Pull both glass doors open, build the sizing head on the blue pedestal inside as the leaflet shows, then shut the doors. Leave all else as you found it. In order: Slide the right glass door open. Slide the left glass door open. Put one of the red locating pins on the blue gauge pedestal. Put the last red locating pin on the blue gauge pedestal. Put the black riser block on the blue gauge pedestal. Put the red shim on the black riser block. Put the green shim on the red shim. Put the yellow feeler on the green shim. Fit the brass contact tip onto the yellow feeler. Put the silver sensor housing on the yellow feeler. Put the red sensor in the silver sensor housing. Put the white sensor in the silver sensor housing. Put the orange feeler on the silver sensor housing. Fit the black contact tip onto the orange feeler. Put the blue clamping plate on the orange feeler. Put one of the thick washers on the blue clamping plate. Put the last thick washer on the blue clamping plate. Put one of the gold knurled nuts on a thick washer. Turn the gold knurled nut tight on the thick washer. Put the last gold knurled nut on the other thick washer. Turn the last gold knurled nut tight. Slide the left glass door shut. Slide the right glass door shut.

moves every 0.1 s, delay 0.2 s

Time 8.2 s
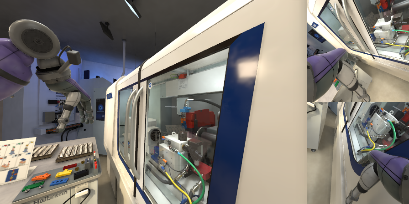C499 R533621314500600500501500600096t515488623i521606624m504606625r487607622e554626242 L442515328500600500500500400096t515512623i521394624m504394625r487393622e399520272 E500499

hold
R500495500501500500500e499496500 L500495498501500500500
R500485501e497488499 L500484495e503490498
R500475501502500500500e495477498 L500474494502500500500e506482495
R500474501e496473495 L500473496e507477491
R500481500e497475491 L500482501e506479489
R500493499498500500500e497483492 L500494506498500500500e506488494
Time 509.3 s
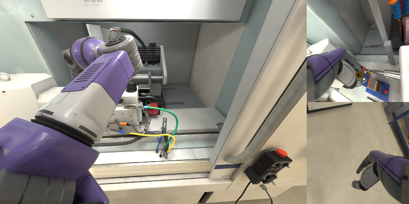C531 R584704181468588464590539516013t514527625i515567625m506543574r490540566e531604159 L402564387500600500571500430019t514472624i524439626m506437625r490457556e479511328 E537531

hold
L500502500
L500502500
L500503500
L500503500
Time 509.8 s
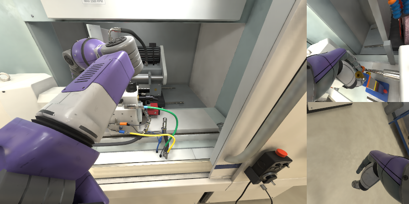C531 R584704181468588464590539516013t514527625i515567625m506543574r490540566e531604159 L402565387500600500571500430019t514472624i524439626m506437625r490457556e479511328 E537531

L500503500
L500504500t502486496i499507498m500508498
Ri500501500 L500505500
hold
L500502500
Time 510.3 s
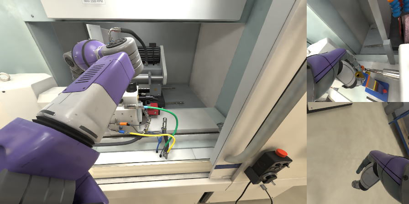C531 R584704181468588464590539516013t514527625i515566625m506544574r490540566e531604159 L402567387500600500571500430017t515471624i524441625m506437626r490457556e479512328 E537531

hold
hold
L500500500500508500500
L500500500500515500500t501486496i498507498m500508497e489483496
L500500499500519499500
L500500499500520499500t500487496
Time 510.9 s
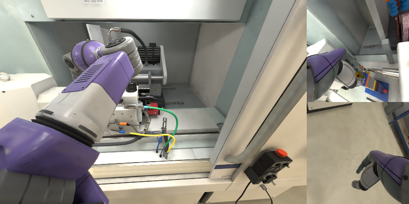C531 R584704181468588464590539516014t514527625i515567625m506544574r490540566e531604159 L402567387499600500564500423018t516472624i524440626m506437626r490457556e477510327 E537531

L500501500500520500500i499507498
L501500499500519500500t499487496
L501500499500519500500
L500500499500520500500
L500500499500519500500e479491497
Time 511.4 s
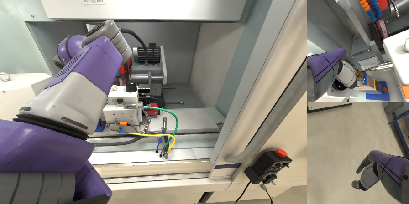C531 R584704181468588464590539516014t514527625i515567625m506544574r490540566e531604159 L402567387500600500534500406018t515472624i524440626m506437626r490457556e469503326 E537531

L500500499500519499500
L500500499500519499500
L500500499500519500500
L500500499500520500500
L500500499500520500500
